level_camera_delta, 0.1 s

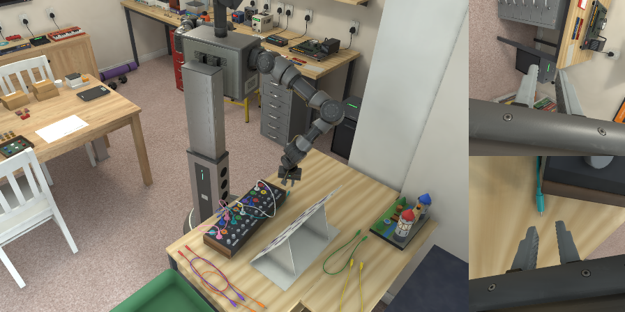R 257 1257 1365, 5 97 25, -98 0 22, 25. L 68 958 2344, 47 64 60, 51 -76 41, 25. Base. Camera 2115, -1 62 79, 100 2 0

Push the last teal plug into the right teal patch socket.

R500504500500500500500 L500500500500500500500 B500500500
